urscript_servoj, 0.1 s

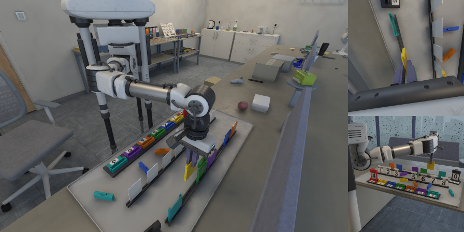R joints 30 98 -91 67 98 -92 -77, 873 46 155, 0 -1 -100, -91 -41 0, 7. Torso joints 578. Base. Camera 1147 -172 567, -73 39 -56, 46 89 2
servoj([0.5160, 1.7162, -1.5910, 1.1750, 1.7045, -1.6121, -1.3367])
rq_move(239)
set_torso([0.578])
set_base([0.000, 0.000, 0.0000])

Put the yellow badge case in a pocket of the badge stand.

servoj([0.5707, 1.7674, -1.5435, 1.3310, 1.7527, -1.6500, -1.2280])
rq_move(242)
